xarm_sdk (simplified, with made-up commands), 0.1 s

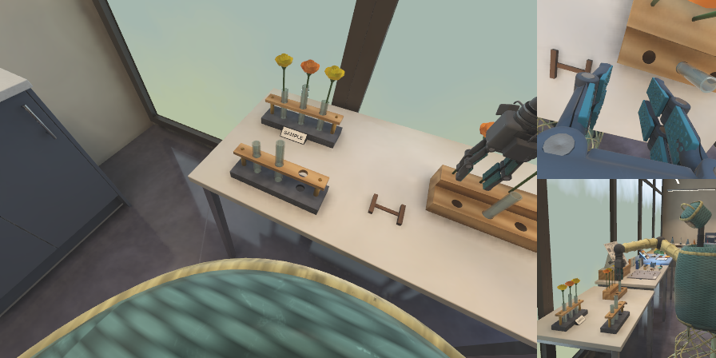R 632 -270 182, 0 1 -100, -8 -100 -1, 45. Camera 119 30 601, 57 25 -79, 41 -91 0
arm.set_servo_cartesian([632.1, -270.0, 181.9, -179.6, -0.1, -4.3])
arm.set_gripper_position(338)

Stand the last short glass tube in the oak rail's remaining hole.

arm.set_servo_cartesian([641.3, -320.5, 178.1, -179.9, -0.2, -4.4])
